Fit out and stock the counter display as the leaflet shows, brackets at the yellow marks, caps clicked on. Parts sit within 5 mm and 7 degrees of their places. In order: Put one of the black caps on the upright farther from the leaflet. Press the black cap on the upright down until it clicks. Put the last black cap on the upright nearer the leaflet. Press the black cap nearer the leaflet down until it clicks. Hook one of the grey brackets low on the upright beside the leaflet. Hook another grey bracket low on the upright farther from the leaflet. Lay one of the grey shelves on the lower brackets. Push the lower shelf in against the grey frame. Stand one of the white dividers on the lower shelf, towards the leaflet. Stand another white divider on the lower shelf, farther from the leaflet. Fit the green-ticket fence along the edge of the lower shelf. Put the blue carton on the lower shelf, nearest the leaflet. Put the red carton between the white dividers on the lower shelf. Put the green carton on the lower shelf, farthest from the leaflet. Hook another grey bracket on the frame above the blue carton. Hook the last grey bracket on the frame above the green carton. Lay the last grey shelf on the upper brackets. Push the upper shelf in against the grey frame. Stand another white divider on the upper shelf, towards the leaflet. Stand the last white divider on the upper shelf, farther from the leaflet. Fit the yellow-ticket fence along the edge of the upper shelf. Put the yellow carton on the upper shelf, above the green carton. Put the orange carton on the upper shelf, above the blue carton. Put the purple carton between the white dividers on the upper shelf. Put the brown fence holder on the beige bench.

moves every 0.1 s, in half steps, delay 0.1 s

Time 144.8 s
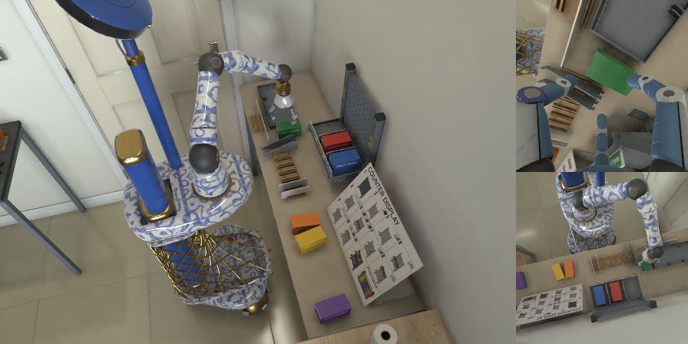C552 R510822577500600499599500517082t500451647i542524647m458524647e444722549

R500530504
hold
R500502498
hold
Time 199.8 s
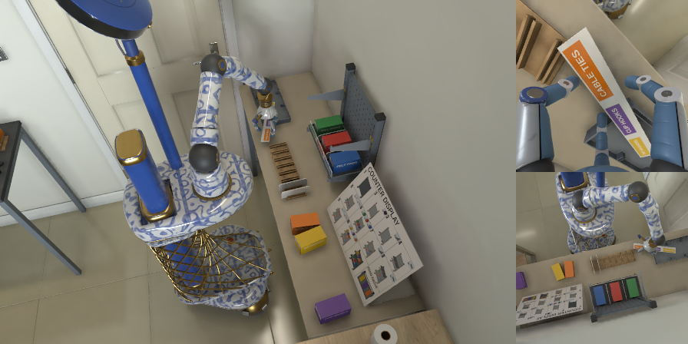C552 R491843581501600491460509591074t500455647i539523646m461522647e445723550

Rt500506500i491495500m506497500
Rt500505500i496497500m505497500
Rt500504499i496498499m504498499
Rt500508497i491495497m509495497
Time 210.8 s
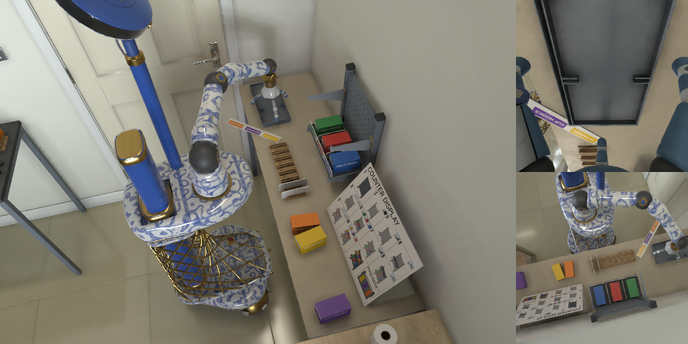C552 R496842618500600500596499471142t500398633i588550634m412551634e442753562

hold
R504512500
R506524500
R504530500
R500528500
R498524500
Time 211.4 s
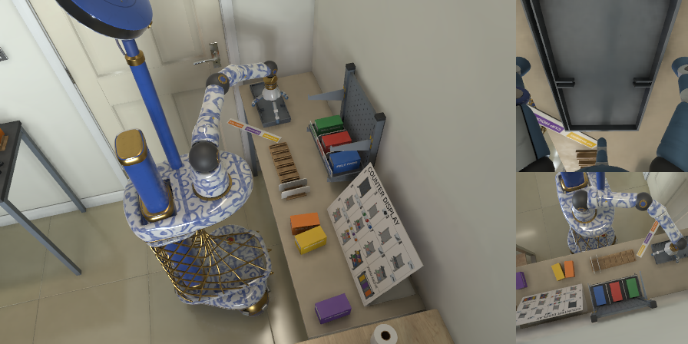C552 R497846618500600499596499471142t500398633i588550634m412551634e443756562

R500522500
hold
hold
hold
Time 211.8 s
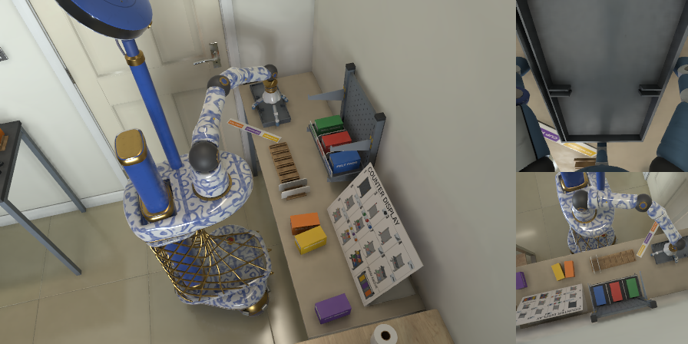C552 R497850618500600499596499471142t500398633i588550634m412551634e444758563

R500500500t500504504i495497504m505497504
hold
Rt500505504
Rt500506504i496498503m504498503
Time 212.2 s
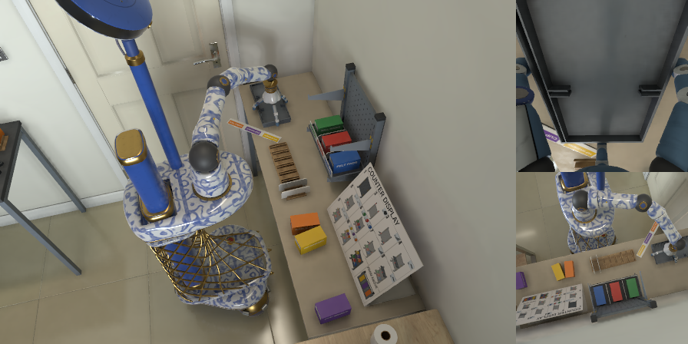C552 R497850618501600500596499471142t500401636i584548637m416548637e444758563

Rt500506504i500501500m500501500
R500500498500500502500t500505503i501501499m500500499
Ri494496504m507496504
R500500500t500515506i475485511m523486511
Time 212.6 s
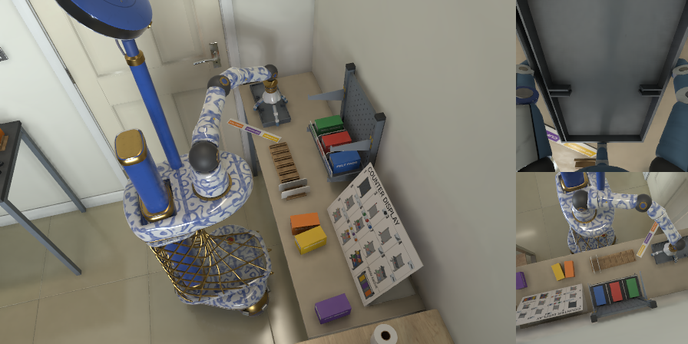C552 R497850618500600500596500471142t500407640i584549637m417548637e444758563

Rt500528509i458475513m540477513
Rt500533509i454473511m544475511
Ri458472510m541477509
Rt500532509i462470509m537480508
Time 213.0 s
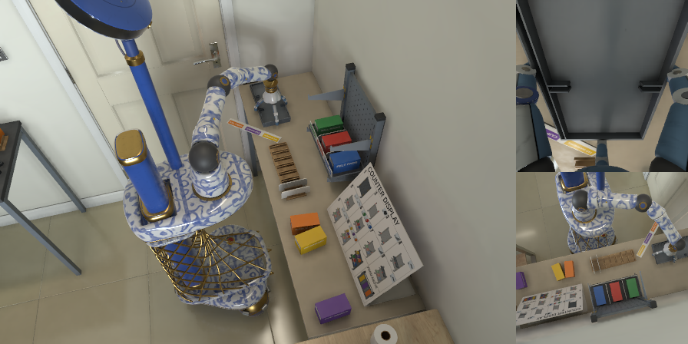C552 R497850617500600499596500471142t500410641i575549640m426542642e444758563

Rt500531508i463468509m535481507
R500504500502500500500t500532508i463467509
Rt500531508i464466509
hold
Ri464465508m533482506
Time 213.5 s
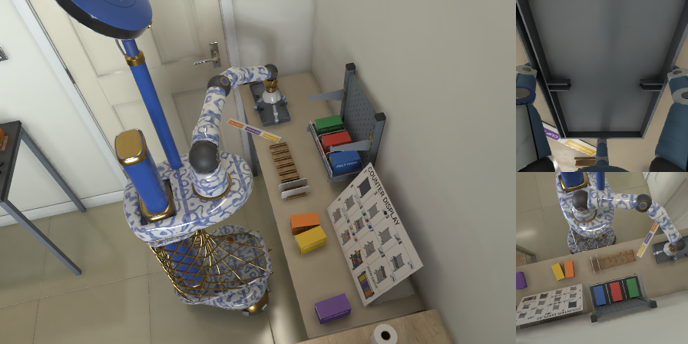C552 R497850617500600499596499470142t500410640i576547640m428541643e444758563

hold
R500502502i464464508m531483506
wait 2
Rt501534509i463464508m529484506
hold
Rt501534509i463463508m527485506
hold
R500500500t501535509i463462508m526486506
R500498500
R500494502t501535509i463461508m524486506
R500490502
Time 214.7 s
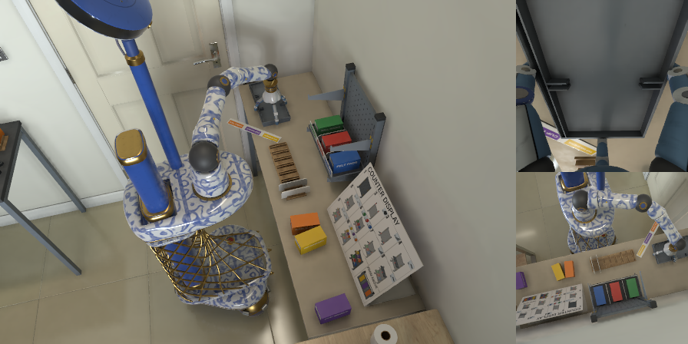C552 R497850617500600499596499471142t500409640i577546640m429542643e444758563

R500486502t501535509i463460508m523487506
R500486500
Rt501536509i463459508m522488506
R500492500t501536509m521488505
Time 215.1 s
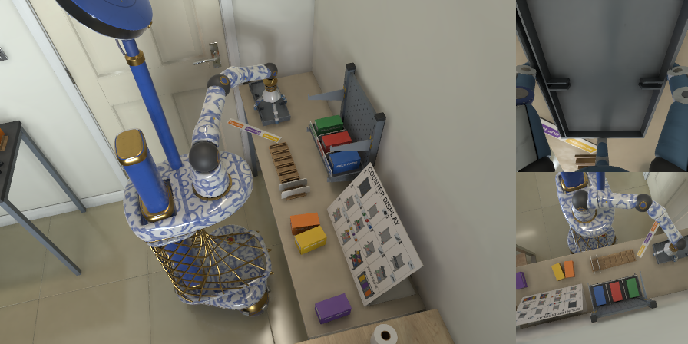C552 R497848618500600499596499471142t500409640i577546640m429542643e444757563

R500494500t501536509i463459507m520488505
R500496500504500502500t501536509i463458507m519488505
Rt501536509m518488505
Rt502536509m518489505
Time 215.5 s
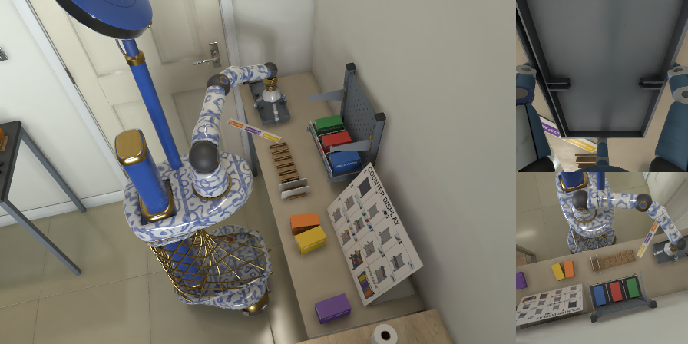C552 R497848618500600499596500471142t500409640i577546640m429542643e444757563

R500484500t502537509i463457507m517489505
R500468500504500500500t502537509m516490505e490484500
R502448494t502537509
R502432484t502537509m515490505
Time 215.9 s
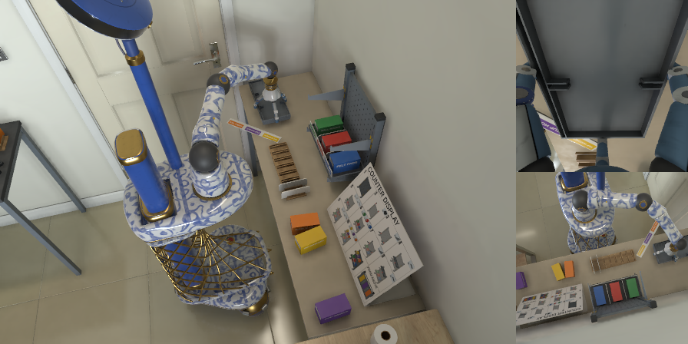C552 R497845618500600500596500471142t500409640i577546640m429542643e443756562

R503422466502500502500t502537509
R507416442t502537509m514490505
R509414428500502504500t502538509
R511412420t502538509i462457507m513490505e478424472
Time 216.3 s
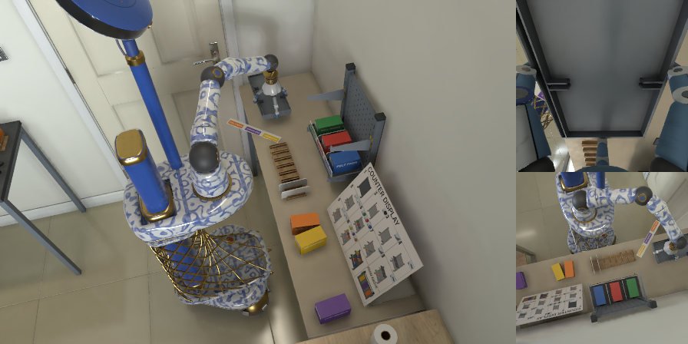C552 R498831611499600500596501471142t500409640i577546640m429542643e439743560

R511414420500500504500t502538509e479430470
R511412420t502538509m512490504e485428464
R511412420500500504500t502538509m512491504e491428458
R511412418t502538509e493432456
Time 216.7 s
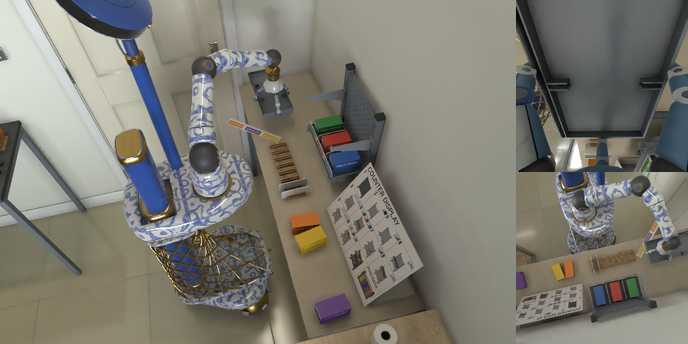C552 R500813595497600500596503471142t500410640i577546640m428542643e435727553

R511412420500502504500t503539509m511491504e495436454
R511414420t503539509e497440452
R511414420498502502500t503539509e499442450
R511412420498500504500t503539509m510491504e501444448
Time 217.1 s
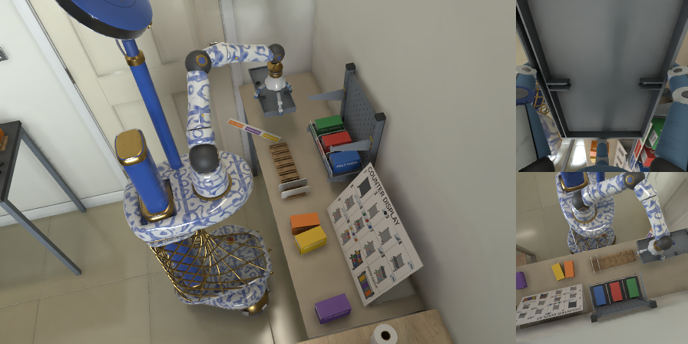C552 R501796578495600500595505470142t500410641i577546640m428542643e433714543

R511412420t503539509e501448446
R511414420500502504500t503539509e501452444
R511414420t503539509e503456442
R511414420t503540509i462457507e505458442
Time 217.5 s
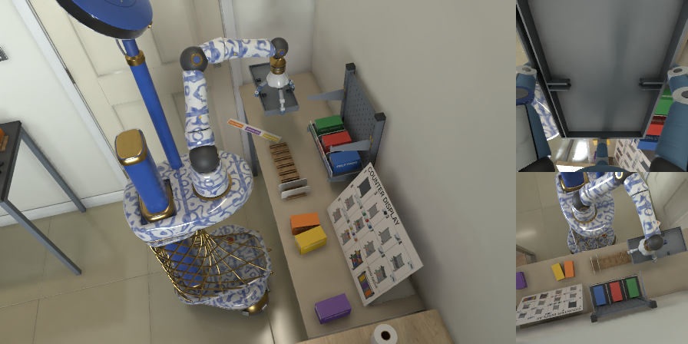C552 R503779562493600499595506470142t500410641i577546640m428542642e433703532

R515416420500500504500t503540509e509462444
R520418416t503540509e515468448
R532426413498500504500t503540509e525476456
R544436413498502504500t503540509
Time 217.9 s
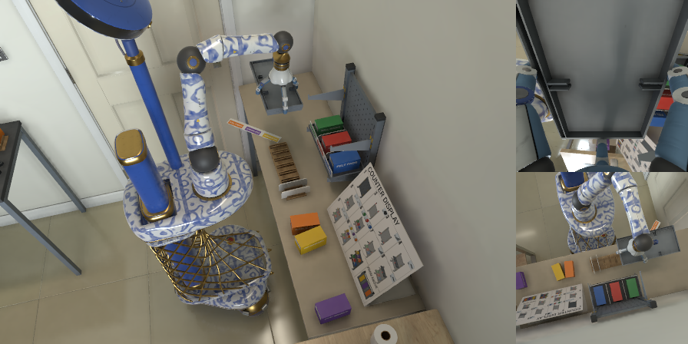C552 R506762545491600499595508470142t500410641i577546640m428542642e434695521

R560452413500502504500t503540509
R575470417500502504500t503540509
R583488423t503540509
R591502430500500504500t503540509
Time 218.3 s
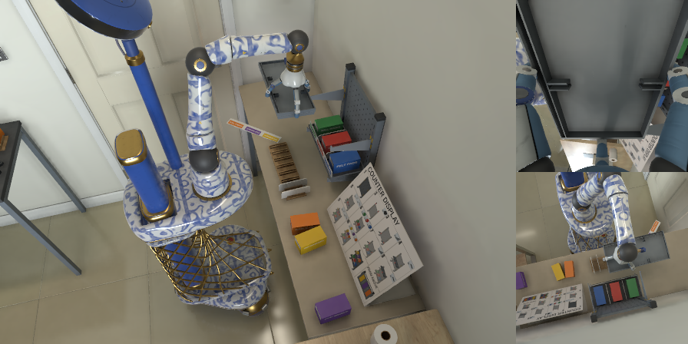C552 R517752527488599498595511469142t500410641i577546640m427542642e444693516

R593512434t503540509
R597520438500502502500t503540509
R595522442500502502500t503540509e602550504
R597522442t503540509
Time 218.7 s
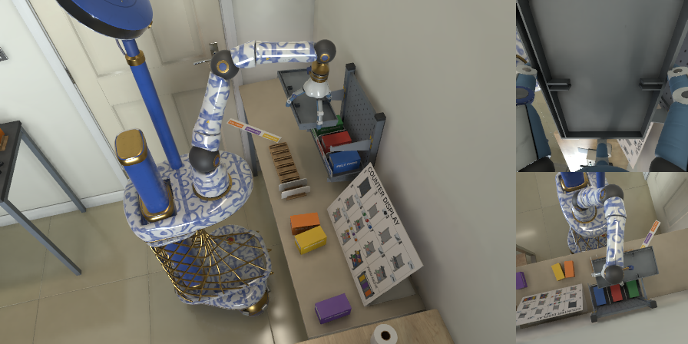C552 R536755513486599497594513469142t500410641i577547640m427542642e464700518

R593526456502500500500t503540509
R586528476502500500500t503540509
R568526497t503540509
R548522505t503540509
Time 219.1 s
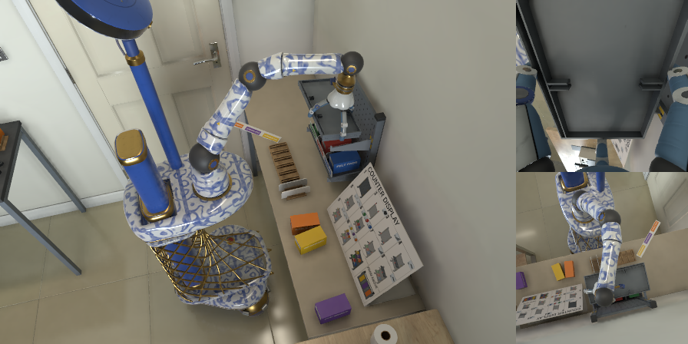C552 R556760504484599497594514468142t500410641i577547640m427542642e486712515

R528512507t503540509
Rt503540509
R502498504504500500500t503540509
Rt503540509
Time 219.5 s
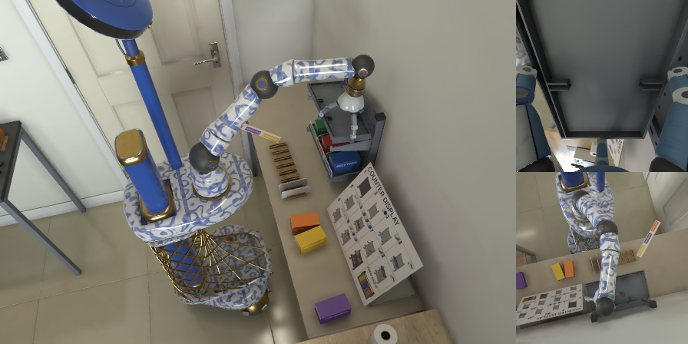C552 R563764505484599496594514468142t500410641i577547640m427542642e493718513

Rt503540509
R498504500t503540509
R496516500t503540509
R496522500t503540509m511492504
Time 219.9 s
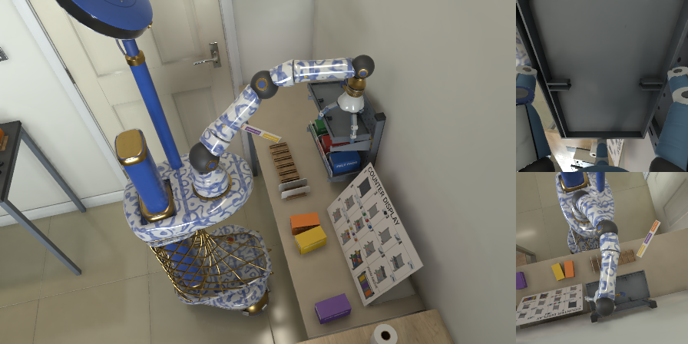C552 R563764505484599497594514468142t500410641i577547640m427542642e493718513

R498522500t503540509
R498518500504500498500t503540509
R498512500504500496500t503540509
R498504500504500494500t503540509
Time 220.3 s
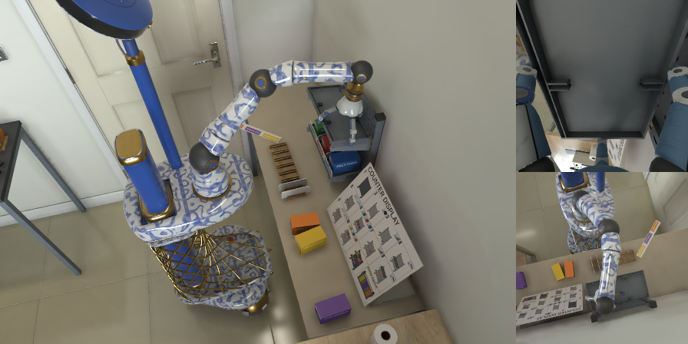C552 R562770505485599497594514468142t500410641i577547640m427542642e491717515

R498502498504500494500t503540509
R498500498504500494500t503540509
R498500500504500494500t503540509
R498500500t503540509
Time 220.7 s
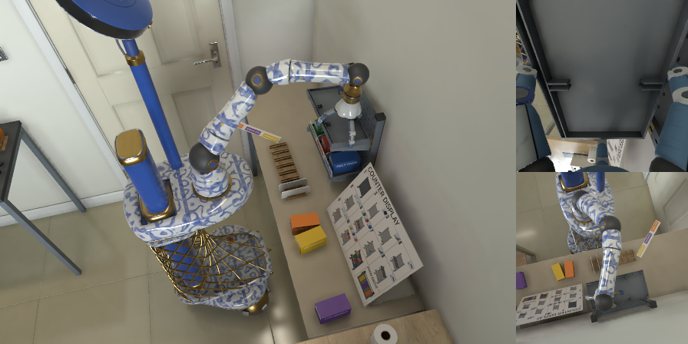C552 R562771505489599498594510468142t500410641i577547640m427542642e488715516

R498498500502500498500t503540509
Rt503540509
Rt503540509
Rt503540509
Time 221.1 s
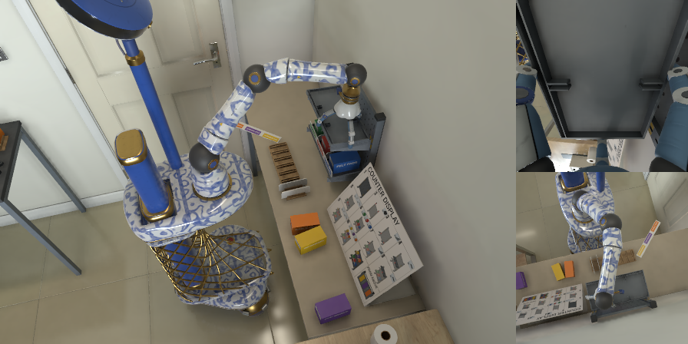C552 R562772505491600498595508468142t500410641i577547640m427542642e487714517

R500498500500500500500t502520507i479479509m505496503
Rt500501500i500500501m500500501
Rt500499500i501500500m499500500
Rt500499499i501499499m499500500
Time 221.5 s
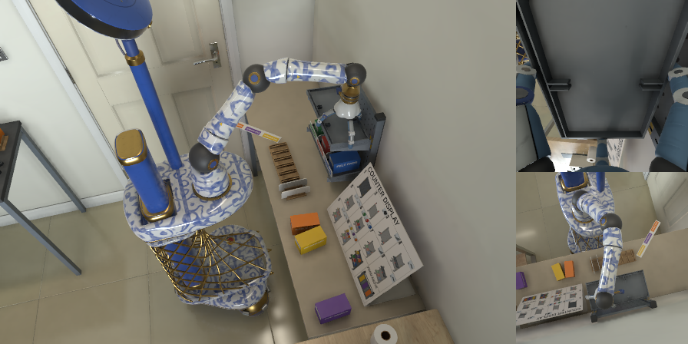C552 R562772505492600498595507468142t500409640i579549639m426543642e487714517

Rt500499499i501499499m499501500
Rt500498498i501499499m498502500
Rt500493495i511504494m493504497
Rt500492495i517507490m489506493
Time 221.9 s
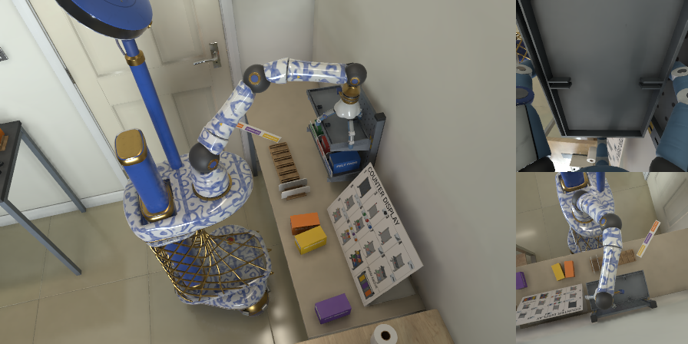C552 R562771505491600498595508468142t500406638i581549637m424544642e487714517

Rt500495497i515506490m490505492
R500500500t500499500i507503494m494503495
R500498502500500496500i506504493m498501498e492500510
R498492506500500490500t500501501i506505491
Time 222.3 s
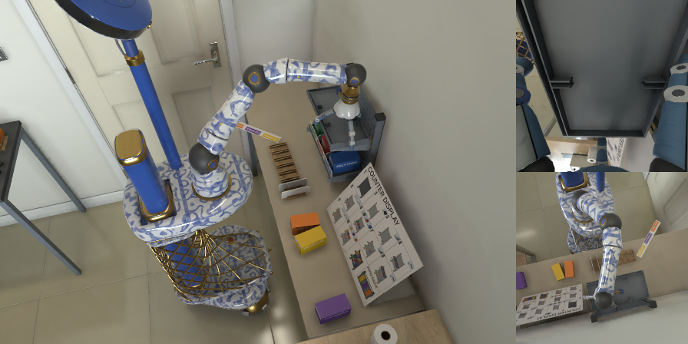C552 R562771505491600498595508469142t500400635i591551635m414549635e487714517

R494486510498500486500i507506490
R490480510498500482500i508506488
R490480510496500480500i507506487
R490480510496500480500i506505487
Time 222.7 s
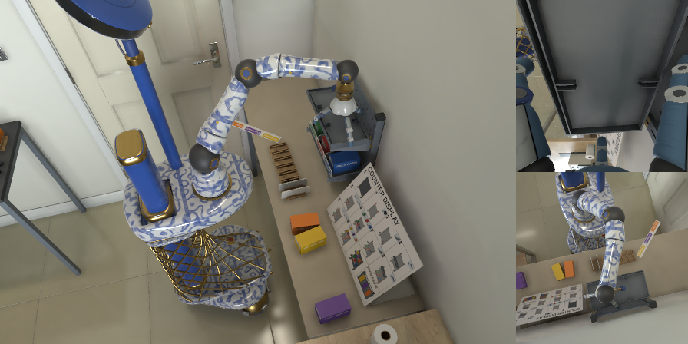C552 R561769507502600497595497469142t500401635i594553632m414549635e480711520

R490480510496500480500i506505487
R490480510498502480500i507505486
R490482510498500484500i502501494
R492486508498500488500i497498502
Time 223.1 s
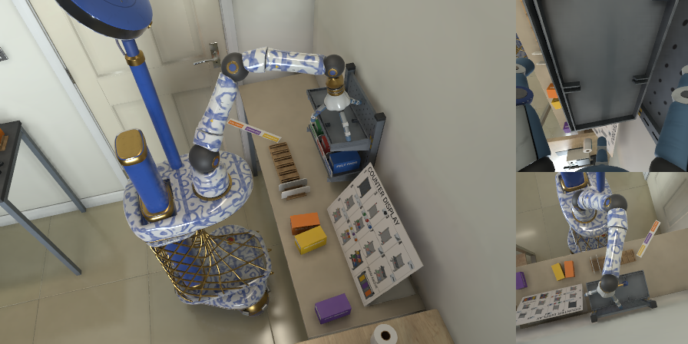C552 R559765509516599495593483469142t500401635i599558625m414549635e469705522

R496492504498500492500i494496505
Ri495496504m500500501
Ri496497501
R500500500i497498500
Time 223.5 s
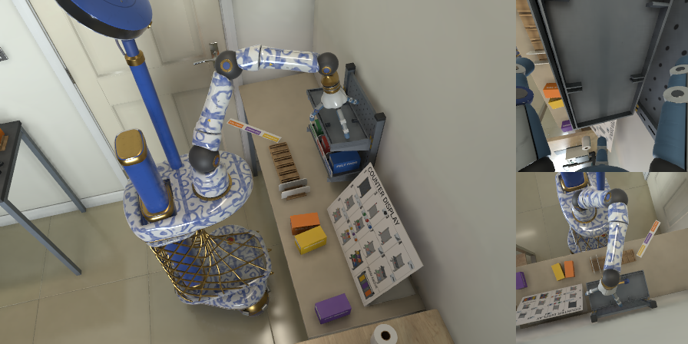C552 R558763510521598494593478469142t500401635i590552635m414550635e464703523

Rt500505504i500500498m505497504
Rt500511507i496498501m510495507
Rt500511508i492495506m506496505
Rt500504503i491495507m505497504
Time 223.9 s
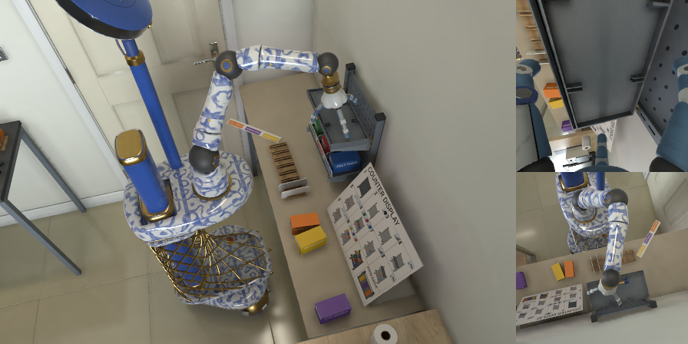C552 R558763510521598493593478469142t500408640i587550635m419547640e464703523

Rt500502501i490494508m504498503
Rt500502501i495497504
Rt500500499m501499501
Rt500505502i491495504m510494505
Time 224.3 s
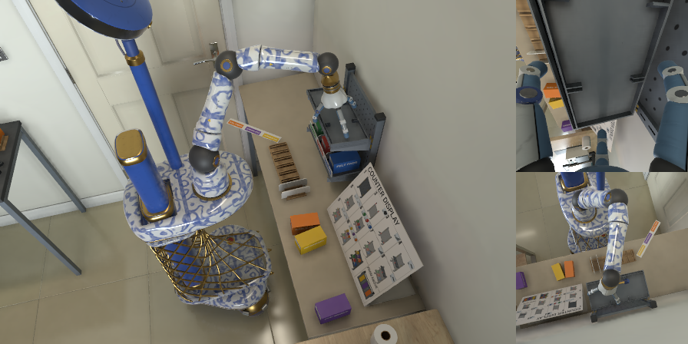C552 R558764510521598493593478469142t500412643i577545643m424544643e464703523

Rt500499500i498499501m501499500
Rt500502501i494497503m506497503
R504500502t500499500i502501499m496502498
R512500504i502501499
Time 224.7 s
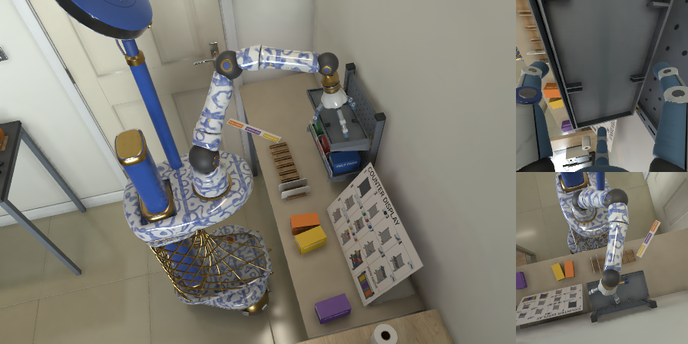C552 R558763510521598493593478469142t500414644i572542645m428541646e464703523

R518502504
R518504502
R514506502
R514508504
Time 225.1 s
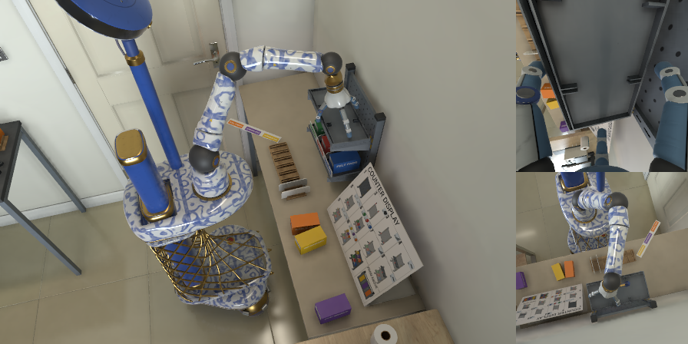C552 R562764510520598493593479469142t500412643i575543644m425543644e467705523

R510506504
hold
hold
Rt500502501
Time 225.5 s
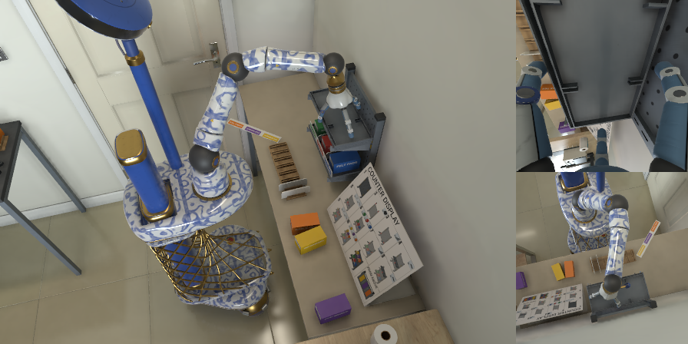C552 R563765511520598493593478469142t500412643i575543644m425543644e469706524

hold
hold
R492484496
R482468494
R474458494
